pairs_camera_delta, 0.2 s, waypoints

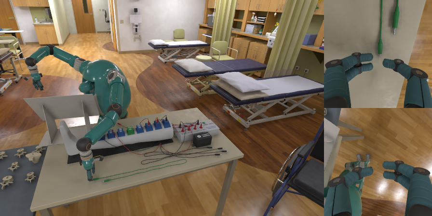R -1010 -151 1563, 0 87 49, -78 -31 54, 19, tips 0 -18 130, 12 17 131, -12 18 130. L -405 390 1082, -2 87 50, 27 49 -83, 19, tips 0 18 129, 12 -18 131, -12 -17 131. Base. Camera 912, 2 -87 -49

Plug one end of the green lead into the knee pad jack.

R: position x=+0 y=+0 z=+0 grip=+1 thumb thumb_x=+0 thumb_y=-1 thumb_z=+0 index index_x=+0 index_y=+0 index_z=+0 middle middle_x=+0 middle_y=+0 middle_z=+0 | L: position x=+0 y=+0 z=+0 rotation rx=-0.3 ry=-0.1 rz=+0.0 grip=-1 index index_x=+0 index_y=+0 index_z=+0 middle middle_x=+0 middle_y=+0 middle_z=+0 | base forward=+0 left=+0 turn_left=+0.0
